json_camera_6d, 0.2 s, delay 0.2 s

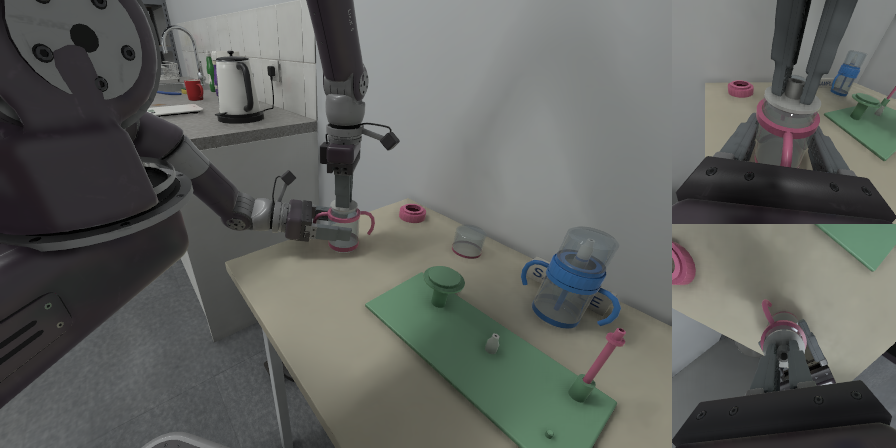R 17 -51 646, 0 86 51, -22 50 -84, 17. L 17 2 677, 98 12 15, 7 51 -86, 66. Base. Camera 399, 0 -86 -51
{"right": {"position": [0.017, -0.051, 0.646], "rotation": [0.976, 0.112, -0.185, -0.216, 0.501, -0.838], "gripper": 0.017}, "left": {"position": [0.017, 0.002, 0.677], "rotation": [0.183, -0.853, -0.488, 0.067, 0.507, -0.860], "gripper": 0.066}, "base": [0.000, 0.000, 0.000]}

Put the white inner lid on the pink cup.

{"right": {"position": [0.017, -0.052, 0.647], "rotation": [0.976, 0.113, -0.184, -0.216, 0.499, -0.839], "gripper": 0.050}, "left": {"position": [0.017, 0.002, 0.678], "rotation": [0.181, -0.853, -0.489, 0.067, 0.507, -0.859], "gripper": 0.060}, "base": [0.000, 0.000, 0.000]}
